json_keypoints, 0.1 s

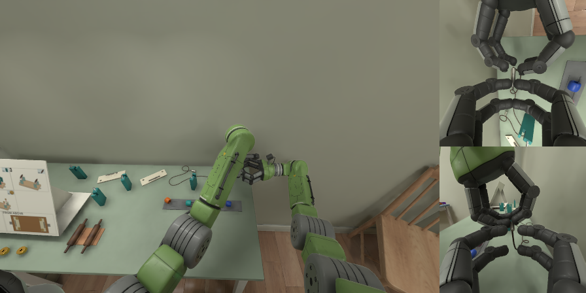R 611 -73 101, -1 100 -4, 100 1 0, 14, tips 18 -15 131, 18 15 130, -18 15 131, -18 -15 131. L 612 -40 115, 37 3 -93, -93 0 -37, 1, tips 18 8 130, 18 -9 130, -18 -6 131, -18 6 131. Base. Camera 119 1 665, 76 2 -66, 3 -100 0
{"right": {"points": [612.6, -193.0, 105.7, 594.1, -73.3, 101.4, 627.8, -72.9, 101.3], "thumb": [18.4, -14.7, 131.2], "index": [18.4, 15.1, 130.3], "middle": [-18.4, 14.6, 130.7], "ring": [-18.4, -14.8, 130.8]}, "left": {"points": [567.8, -43.1, 226.5, 602.6, -39.6, 111.2, 622.3, -39.6, 119.1], "thumb": [18.4, 8.4, 130.2], "index": [18.4, -8.8, 130.4], "middle": [-18.4, -5.5, 131.2], "ring": [-18.4, 5.6, 131.1]}, "base": [0.0, 0.0, 0.000]}

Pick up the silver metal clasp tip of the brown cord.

{"right": {"points": [612.7, -193.0, 105.9, 597.2, -73.3, 101.6, 625.0, -72.9, 101.5], "thumb": [18.4, -8.7, 130.2], "index": [18.4, 10.0, 130.3], "middle": [-18.4, 9.6, 130.7], "ring": [-18.4, -9.8, 130.8]}, "left": {"points": [567.8, -43.0, 226.5, 603.2, -39.5, 111.5, 621.8, -39.5, 118.9], "thumb": [18.4, 3.6, 127.1], "index": [18.4, -0.9, 125.4], "middle": [-18.4, 4.3, 125.4], "ring": [-18.4, -4.3, 125.3]}}
